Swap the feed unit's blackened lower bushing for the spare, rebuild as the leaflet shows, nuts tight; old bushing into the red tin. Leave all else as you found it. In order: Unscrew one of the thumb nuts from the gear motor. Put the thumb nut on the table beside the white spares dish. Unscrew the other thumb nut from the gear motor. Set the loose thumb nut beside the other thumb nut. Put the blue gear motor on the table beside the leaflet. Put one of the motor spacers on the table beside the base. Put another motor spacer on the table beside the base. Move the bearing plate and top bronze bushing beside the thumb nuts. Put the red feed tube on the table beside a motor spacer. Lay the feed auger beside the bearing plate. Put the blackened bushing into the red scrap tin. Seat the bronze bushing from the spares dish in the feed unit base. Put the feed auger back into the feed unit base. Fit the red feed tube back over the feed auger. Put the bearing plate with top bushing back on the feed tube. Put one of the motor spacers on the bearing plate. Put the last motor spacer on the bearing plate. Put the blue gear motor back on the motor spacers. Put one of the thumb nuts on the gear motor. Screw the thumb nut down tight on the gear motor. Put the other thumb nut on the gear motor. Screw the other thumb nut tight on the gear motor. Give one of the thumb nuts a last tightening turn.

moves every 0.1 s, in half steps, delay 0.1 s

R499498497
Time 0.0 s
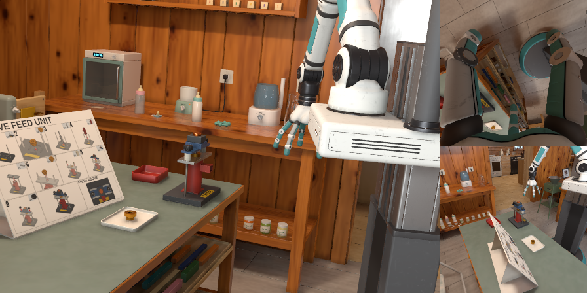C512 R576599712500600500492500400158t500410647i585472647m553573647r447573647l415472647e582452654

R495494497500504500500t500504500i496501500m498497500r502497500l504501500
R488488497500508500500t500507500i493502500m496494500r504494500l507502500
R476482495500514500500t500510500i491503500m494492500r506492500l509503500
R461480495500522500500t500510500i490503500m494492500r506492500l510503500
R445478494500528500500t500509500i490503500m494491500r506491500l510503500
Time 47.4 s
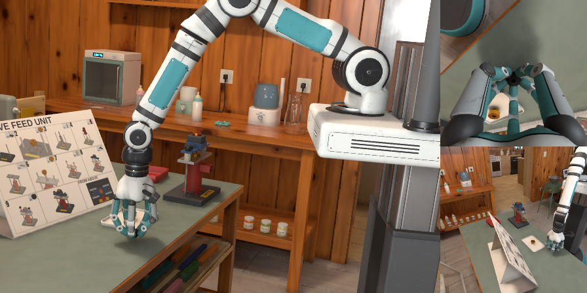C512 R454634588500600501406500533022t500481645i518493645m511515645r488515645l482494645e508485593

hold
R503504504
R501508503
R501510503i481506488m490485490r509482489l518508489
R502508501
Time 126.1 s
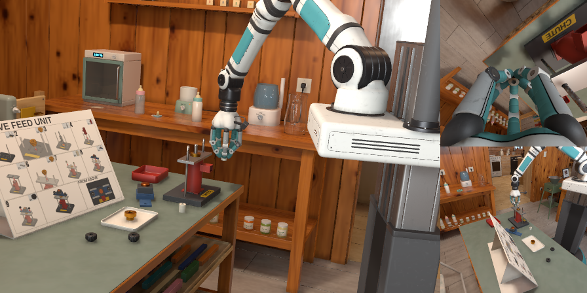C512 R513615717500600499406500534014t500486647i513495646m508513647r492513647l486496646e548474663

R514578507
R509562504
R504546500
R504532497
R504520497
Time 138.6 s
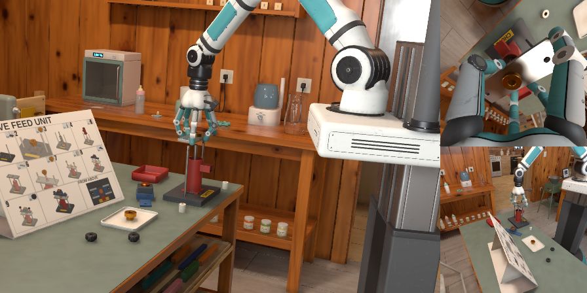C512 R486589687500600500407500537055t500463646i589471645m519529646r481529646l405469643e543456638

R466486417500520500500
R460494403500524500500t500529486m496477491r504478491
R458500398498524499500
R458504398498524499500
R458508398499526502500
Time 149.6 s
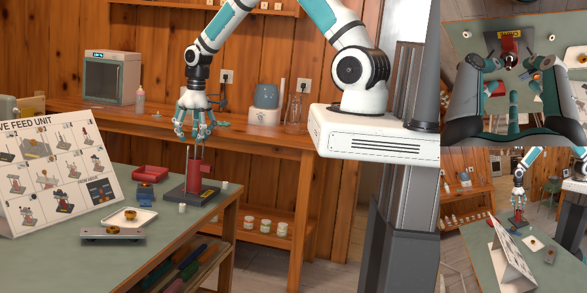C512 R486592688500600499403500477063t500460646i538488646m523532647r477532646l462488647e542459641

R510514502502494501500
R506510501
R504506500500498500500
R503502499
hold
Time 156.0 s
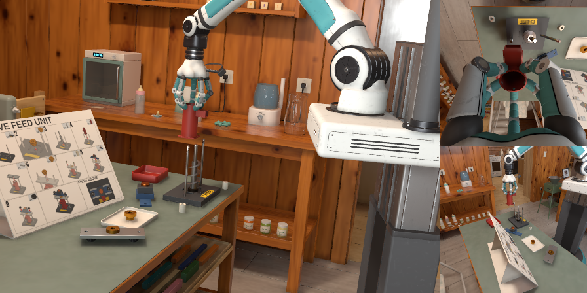C512 R482574714500600499404500472044t500470645i528491646m518524646r483525646l471490646e544461647

R538572560i462508474r520465473l539515473
R547574551
R552578540503502499500
R551578533
R544576523
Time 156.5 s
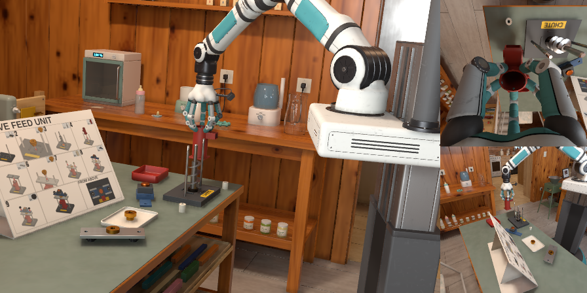C512 R493594725500600500404500473044t500470645i528491646m517524646r483525646l471490646e544473659

R536570517
R524556509i462507474m475470475
R515542505
R508528502
R505518498
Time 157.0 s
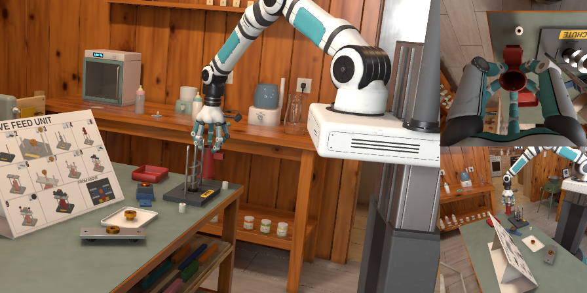C512 R499610729500600500404500473044t500470645i528491646m517524646r482525646l470490646e543481664

R503510499
R501506498
R501500498
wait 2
Rm476470475r521465472l539516472
hold
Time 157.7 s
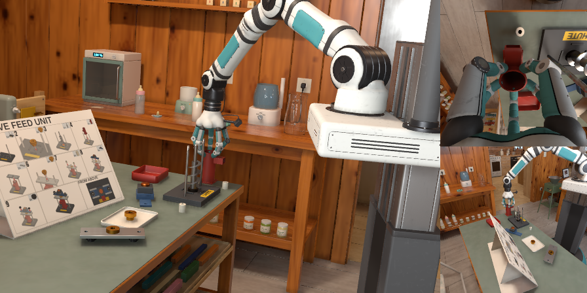C512 R499612729500600500404500473044t500470645i528491646m517524646r482525646l470490646e543483665

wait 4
R502496496i462506473
hold
hold
hold
R501500498497500501500
R501504498
R501504498
R502504496t500522489i469504482m481477484r517472481l531513481
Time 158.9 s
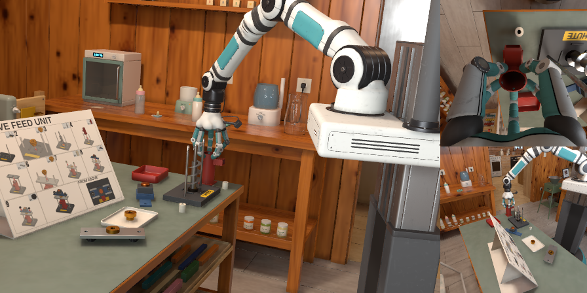C512 R499614729500600499404500473044t500470645i528491646m517524646r482525646l470490646e543484666

R502502496t500508497i489501495m493491496r506489495l512505495
Rt500499500i500500501m500500501r500500501l500500501
Ri501500500m500501500r499500500l499500500
Rr499500500
Rt500500499i500501499m500500499r500500499l500500499
Rt500498499i502500499m501502499r499502499l498500499
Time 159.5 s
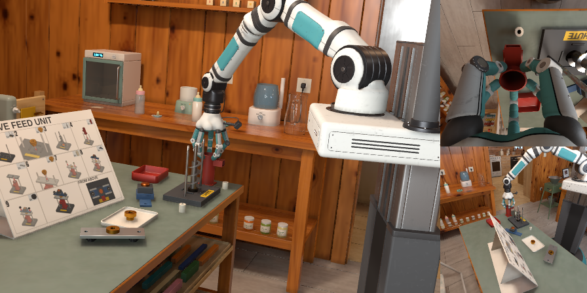C512 R499614729500600499404500473050t500467646i531490646m519526646r481527646l468489646e542485666

Rt500496499i504499499m502503499r498503499l497499499
Rl497499500
Rt500498500i503499500m502503500r498502500
Rt500500501i502499501r498501501
Rt500499502i502499501m501502501
Rr499501501l499500501
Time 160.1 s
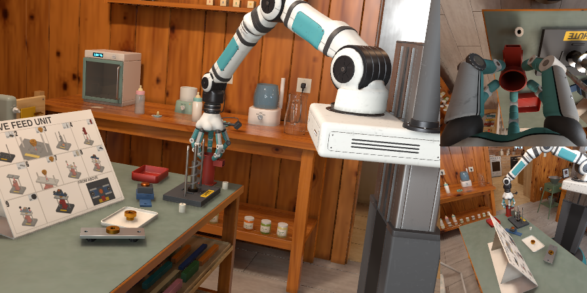C512 R499614729500600499404500473059t500462647i536489646m522530646r478531647l464488647e542485666

Rm501501501
Rl499500500
R503496499
R503488499
R503476499t500502500i499500500m499499500r501498500l502501500
R502462496t500506500i496501500m497496500r503495500l505502500
R501446494t500509500i492502500m495493500r505493500l508503500
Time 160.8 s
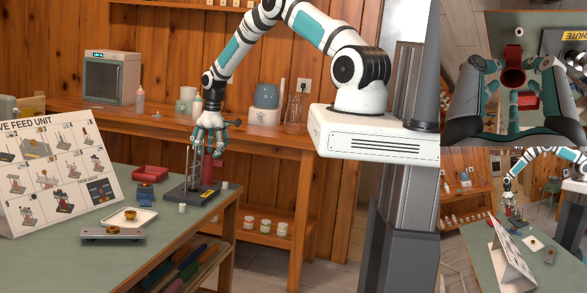C512 R499610729500600499404500473056t500464647i535489646m522529647r479529647l466489647e543482665

R498428486t500511500i490503500m493491500r506491500l510503500
R495418473t500511500i489504500m493490500r507491500l511503500
R489422448t500506500i491503500m497496500r504495500l505501500
R484434426t500505500i495502500m497496500r504495500l505502500
R477452409t500503498i497501498m497496498r503496498l504501498
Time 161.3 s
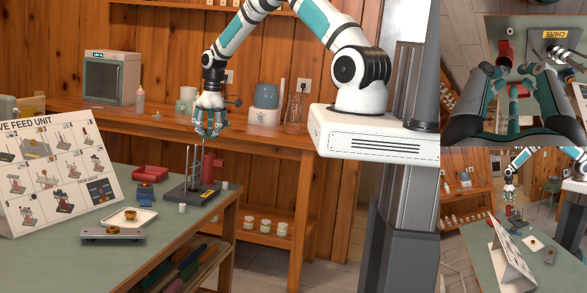C512 R496591718500600499404500473031t500477647i522493647m515520647r486519647l476492647e546467654

R475472399500500500500t500511495i487504493m490487492r509487492l515505493
R477492400500498500500t500501500i499500500m499498500r501499500l502501500
R479504410t500504499i494502498m497495498r504495498l505502498
R483510428t500508496i489504494m494491494r507491494l510503494
R488512446500500500500t500496501i503499502m502504502r497504502l496499502
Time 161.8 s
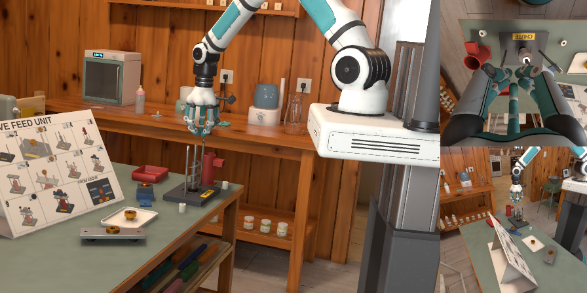C512 R489589694500600500404500472012t500485644i513496643m508511643r492511643l486496643e544458642

R492512465
R497512479t500492504
R499510488
R501508494
hold
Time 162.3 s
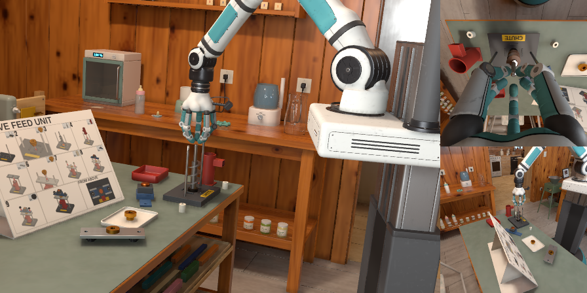C512 R488593689500600500404500472026t500479647i519494646m512517646r488517646l480494646e542458641

R503500499
hold
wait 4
R503512499
R502528501
R500540500
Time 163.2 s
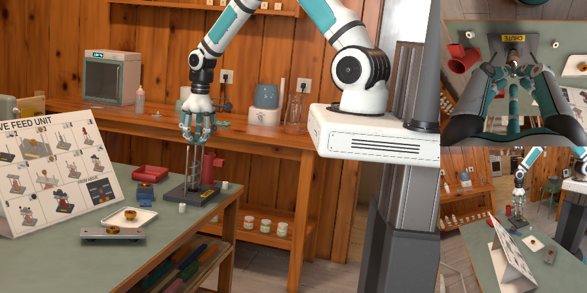C512 R488595689500600500404500472026t500479647i519494646m512517646r488517646l480494646e541460642

R500544500
R503536499
R503526499
R503516499
R503510499
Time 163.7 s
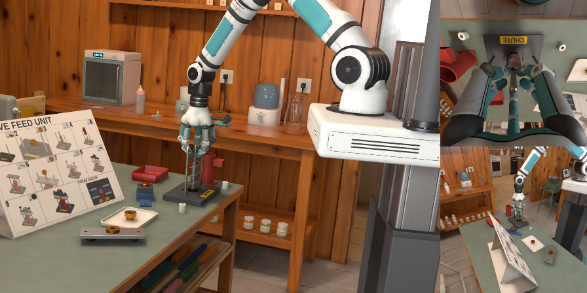C512 R488605689500600500404500472026t500479647i519494646m512517646r488517646l480494646e538465645

hold
R501500498
Rt500502499i499500500m500499500r501499500l501500500
Rt500506499i496501500m498496500r503496500l504501500
Rt500505500
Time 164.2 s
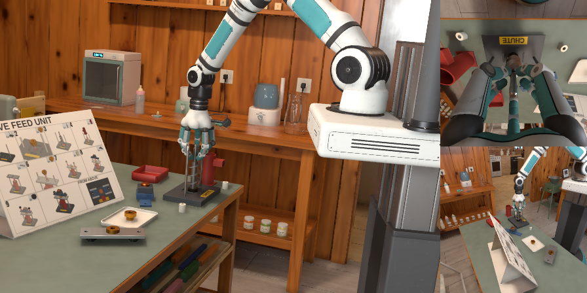C512 R488606689500600500404500472023t500481646i518494646m512516646r488516647l481494646e537465645

Rt500504500i496502500m497496500r503496500l504501500
Rt500504500i496502500m497496500r503496500l504501500
Rt500505500i496502500m497496500r503496500l504501500
Ri496501500m497496500r503496500l505501500
Rt500505500i496501500m497496500r503495500l505502500
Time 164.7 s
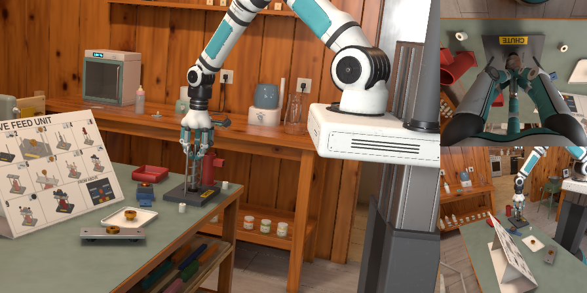C512 R488606689500600500404500472010t500487647i513496647m508510647r492511647l487496647e537465645

Rt500499500i495501500m497496500r500499500l505502500
Ri497501500m500500499r500500499l501501500
Rt500515491i482506487m488483486r513483486l519506487
Rt500528480i467511470m478471469r523469469l534511469
Rt500535470i458514452m473463452r527462452l543514452
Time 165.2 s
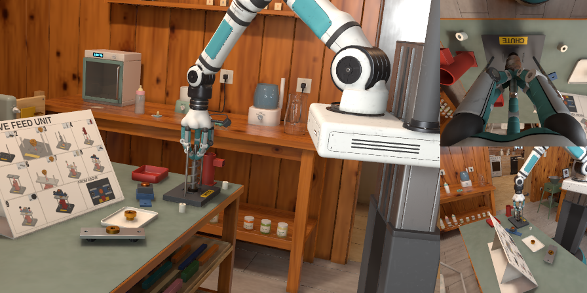C512 R488606689500600500404500472006t500489646i510497646m506509646r494509646l490497646e537465645

Rt500533472i459513455m474464454r526463454l542514455
Rl541514455
Rl541514456
hold
hold
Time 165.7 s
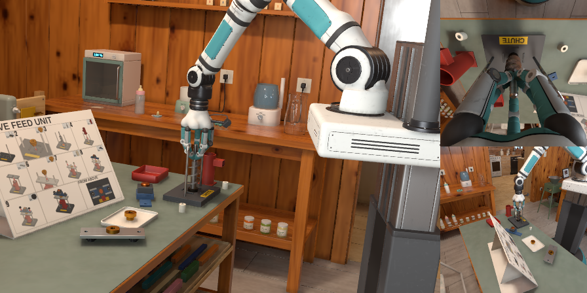C512 R488606689500600500404500472005t500490646i510497646m506508646r495509646l490497646e537465645

hold
hold
R503494499
hold
hold
Rt500529478i464511465m477468463r522466463l536513465
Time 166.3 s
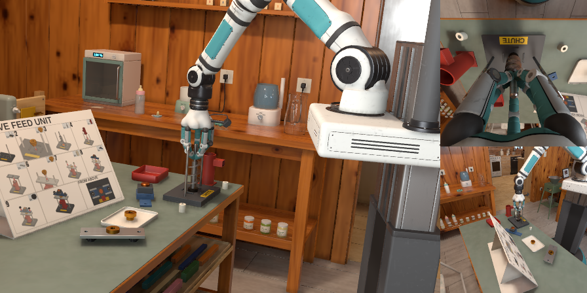C512 R488606689500600500404500472005t500490646i510497646m506508646r494509646l490497646e537465645

Rt500524482i469510473m480472471r519470471l531511472
R503492499
R503482499t500525482
R501470498
R501456498
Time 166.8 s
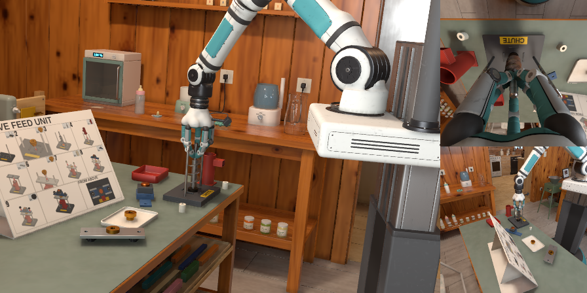C512 R488603689500600500404500472005t500490646i510497646m506509646r494509646l490497646e538464644

R492450494t500528478i465511467m478468465r522467464l535512467
R477450487t500531475i462512462m476466460r524465459l538513462
R454458476t500533471i460513456m475464454r525463453l541514456
R429466462i460513457
R415474451
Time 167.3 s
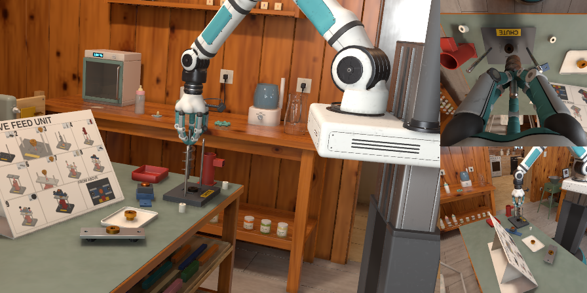C512 R478592684500600500404500472005t500490646i510497646m506508646r494509646l490497646e538460638

R410478446t500533472
R411482440
R414488435
R418490430
R423494424
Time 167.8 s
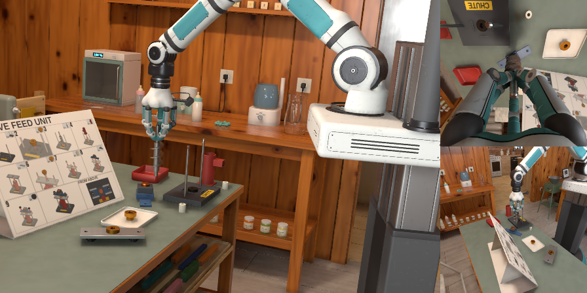C512 R452589666501600500404501472005t500490646i510497646m506508646r494509646l490497646e527466631

R431496416
R438498411
R448500404
R460502399
R470502395r525462453l540515457
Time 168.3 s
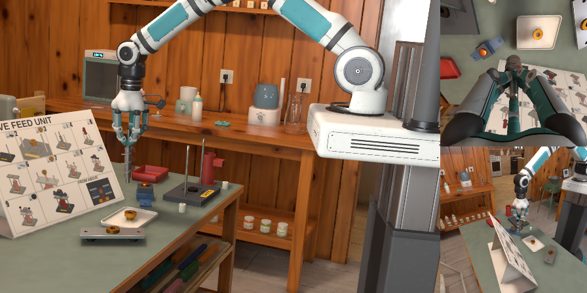C512 R438590643500600500404501472005t500490646i510497646m506508646r494509646l490497646e519470620

R482504394
R493506393
R501506392
R509506393
R515508394
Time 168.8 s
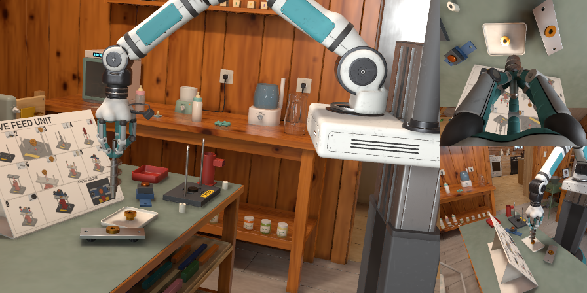C512 R435592614500600501404500472005t500490646i510497646m506508646r494509646l490497646e517469606

R519508399
R522510407
R523510424
R519508442
R514506460
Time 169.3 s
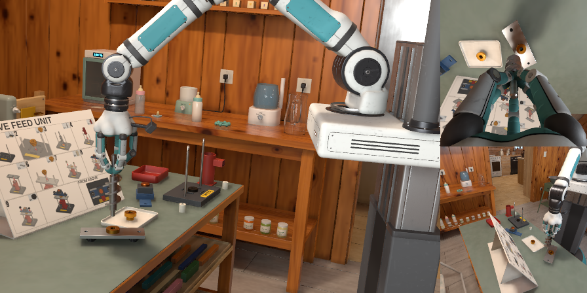C512 R440596591500600501404500472005t500490646i510497646m506508646r494509646l490497646e518468595

R510504474
R508502484
R504502491i460513458r524462451
R504500497
R502498501
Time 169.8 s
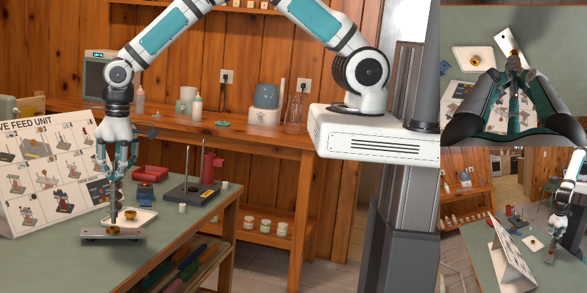C512 R441598586500600500404500472005t500490646i510497646m506508646r494509646l490497646e518468593

hold
hold
hold
hold
hold
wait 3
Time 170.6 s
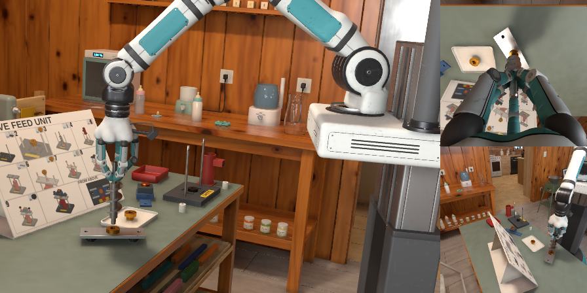C512 R441598586500600500404500472005t500490646i510497646m506508646r494509646l490497646e518468593

R503498504
hold
hold
hold
R504500502t501533471i461512459m475463453l540514458
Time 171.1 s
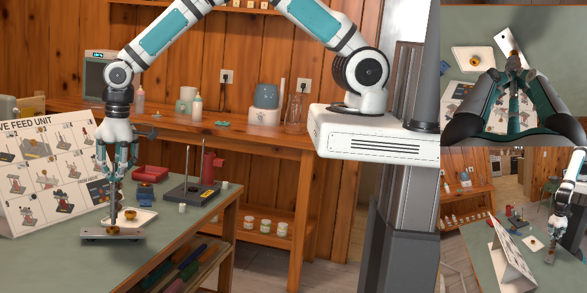C512 R441598586500600500404500472005t500490646i510497646m506508646r494509646l490497646e518468593

R502504501
R501506503
R501504503
R504502502
R504502502
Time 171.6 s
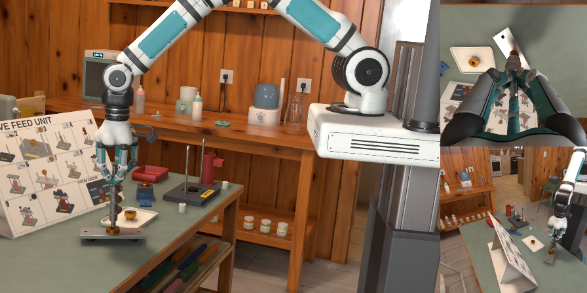C512 R441600586500600500404500472004t500490646i510497646m506508646r494509646l490497646e517469593

R502504501
R501504503
hold
hold
R502496501
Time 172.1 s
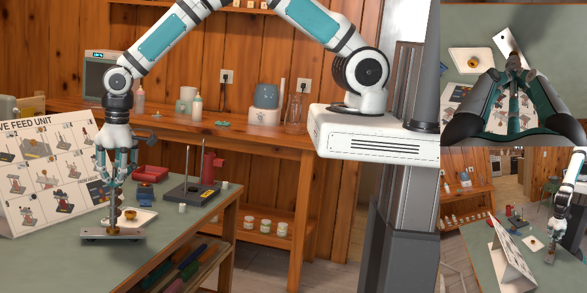C512 R441602586500600500404500472005t500490646i510497646m506508646r494509646l490497646e517470593

hold
hold
Rt501533471i461512460r524462451l539515459
hold
Rt501533471
R504496502t501533471
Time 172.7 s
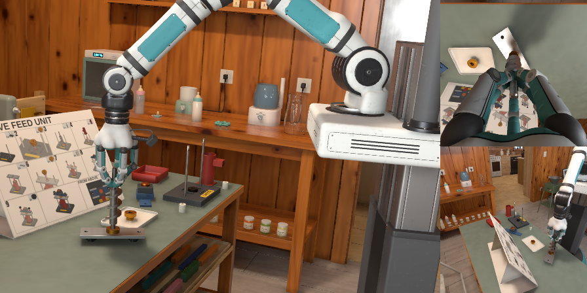C512 R441602586500600500404500472004t500490646i510497646m506508646r494509646l490497646e517470593

R505502503499500502500t501533471m475464454
R505506503t501533471
R505508503499500502500t501533471
R503506504t501533471
R501504503t501533471m475463453
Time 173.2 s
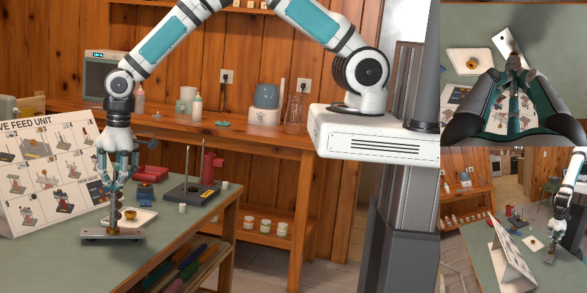C512 R442604586499600500404499472004t500490646i510497646m506508646r494509646l490497646e516471593

R501502503t501527479i468510472m479469467r521468465l532513471
R502500501t500510494i488504492m492488491r508487491l513505492
Rt500499500i500501500m500499500r500499500l500499500
Ri501500500m501500500r499500500
Rt500500499m500500499r500500499l500500499
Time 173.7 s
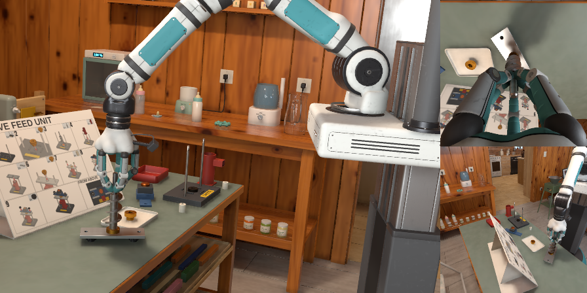C512 R441605586499600500404499472009t500487646i512496647m507510647r493510647l488496647e516471593

Rt500500499i500500499m500500499r500500499l500501499
Rt500498499i502500499m501502499r499502499l498500499
Rt500494499i505499499m504505499r496505499l494499499
Rt500493500i507498500m504506500r495506500l493498500
Rt500496501i505498501m503504501r497504501l495498501
Ri502499501l498499501
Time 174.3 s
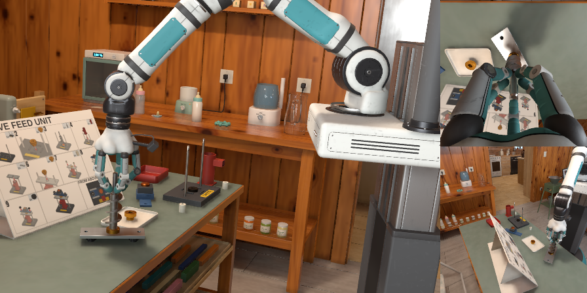C512 R442605586499600500404499472023t500481646i518494646m511516647r489516647l481494646e516471593

Rr500500501
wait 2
R504488502
R504478502
R501464503
R501452503
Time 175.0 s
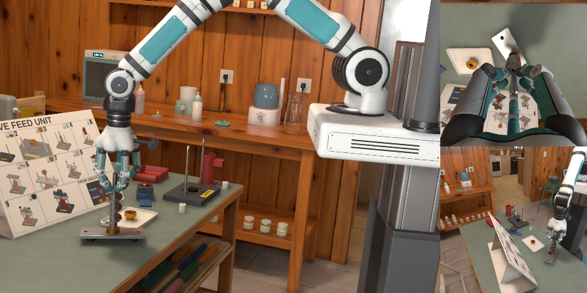C512 R442602586499600500404499472023t500481646i518495646m511516647r489516647l482494646e517469593

R504444502
R505446504t500498500i502499500m501501500r499501500l498499500
R508456515t500494500i505498500m503504500r497504500l495498500
R513468528t500492500i508497500m505507500r495506500l492497500
R524472551m504506500
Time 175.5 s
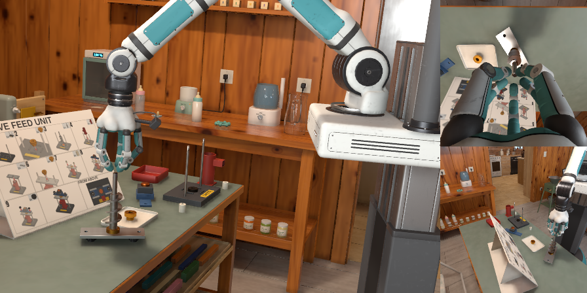C512 R443589589499600500404499472031t500476646i522493646m514519647r487519647l478493646e523462595

R533472571r497504500
R541474586
R544474594
R545476597
R544480598
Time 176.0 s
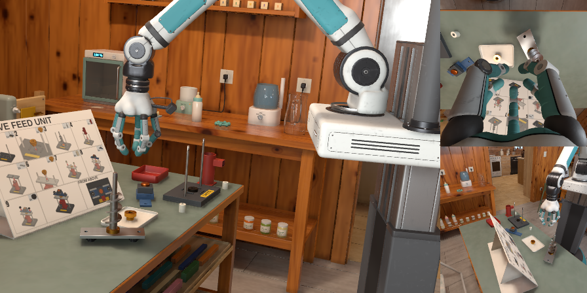C512 R452583609498600499404498472039t500473646i526492647m516522647r484522647l474491646e532454605

R544482598
R546484599
R548488600
R546490599
R547494597
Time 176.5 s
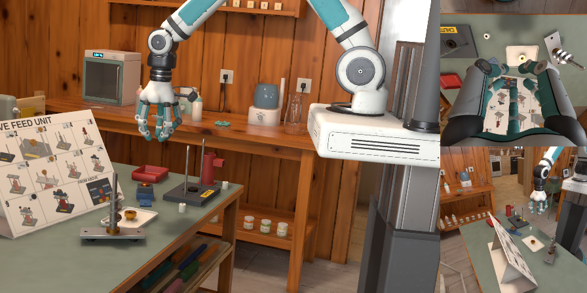C512 R465579638499600499404498472039t500473646i526492647m516522647r484522647l474491646e540450615

R546496599
R546500599
R547504597501500498500
R545512597
R545518597
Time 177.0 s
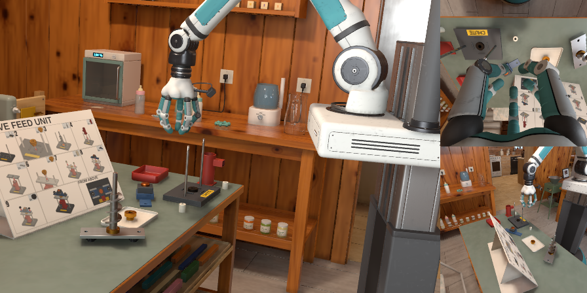C512 R476579662499600499404499472039t500473646i526492647m516522647r484522647l474491646e544450626

R544528594
R542540589
R535552574
R526558557
R519554535
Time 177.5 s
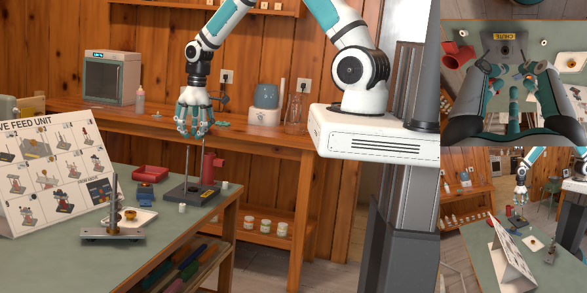C512 R486590685499600499404499472039t500473646i526492647m516522647r484522647l474491646e542458640

R511546519
R507534508
R503524504
R503514499
R503510499
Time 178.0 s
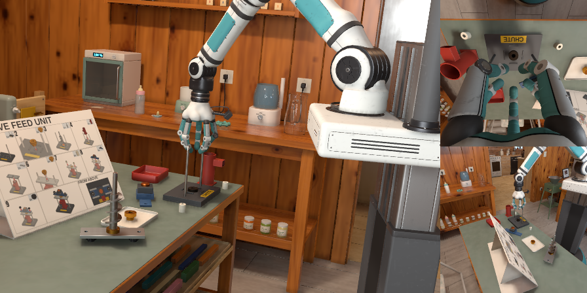C512 R488601689500600499404499472039t500473646i526492647m516522647r484522647l474491646e539463644

hold
hold
R501498498
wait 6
R502498496
hold
